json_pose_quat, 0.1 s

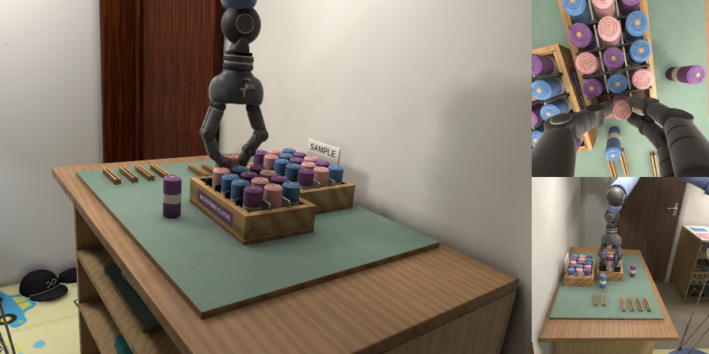R 681 -28 115, -2 -3 -100, -100 -4 2, 24, tips 0 -24 176, 15 23 178, -15 21 178. Base. Camera 479 -918 339, 29 92 -28, 96 -28 8
{"arm": {"position": [0.681, -0.028, 0.115], "rotation": [0.016, 0.722, -0.692, 0.004], "gripper": 0.024, "thumb": [0.000, -0.024, 0.176], "index": [0.015, 0.023, 0.178], "middle": [-0.015, 0.021, 0.178]}, "base": [0.000, 0.000, 0.000]}

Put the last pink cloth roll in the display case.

{"arm": {"position": [0.680, -0.028, 0.106], "rotation": [0.015, 0.722, -0.692, 0.005], "gripper": 0.009, "thumb": [0.000, -0.018, 0.174], "index": [0.015, 0.017, 0.176], "middle": [-0.015, 0.016, 0.177]}}
